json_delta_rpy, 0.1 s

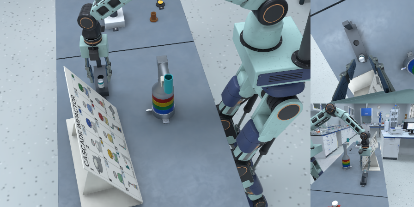R 620 -55 892, -1 -1 -100, -100 10 0, 50. Base. Camera 552 1170 2068, -7 -66 -74, -99 15 -3

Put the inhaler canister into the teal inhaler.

{"arm": {"position": {"x": -0.1, "y": 0.1, "z": -6.2}, "grip": 0.28}}
